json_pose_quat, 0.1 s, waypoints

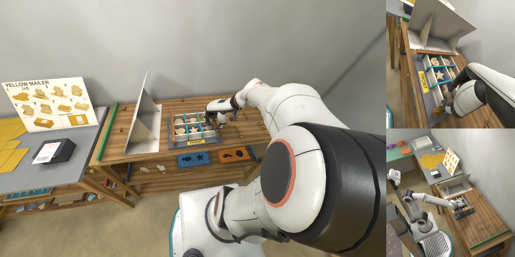R 464 -43 117, -1 0 -100, 76 65 0, 15, tips 27 41 176, 22 94 178, 9 61 105, -14 57 94, -31 56 84. Base. Camera 17 144 652, 64 -11 -76, -16 -99 0
{"arm": {"position": [0.464, -0.043, 0.117], "rotation": [0.004, -0.419, -0.908, 0.001], "gripper": 0.015, "thumb": [0.027, 0.041, 0.176], "index": [0.022, 0.094, 0.178], "middle": [0.009, 0.061, 0.105], "ring": [-0.014, 0.057, 0.094], "little": [-0.031, 0.056, 0.084]}, "base": [0.000, 0.000, 0.000]}

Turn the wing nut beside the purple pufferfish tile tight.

{"arm": {"position": [0.450, -0.066, 0.116], "rotation": [-0.004, -0.418, -0.908, -0.010], "gripper": 0.014, "thumb": [0.019, 0.041, 0.176], "index": [0.021, 0.094, 0.178], "middle": [0.009, 0.062, 0.105], "ring": [-0.015, 0.057, 0.093], "little": [-0.030, 0.056, 0.084]}, "base": [0.000, -0.001, 0.000]}
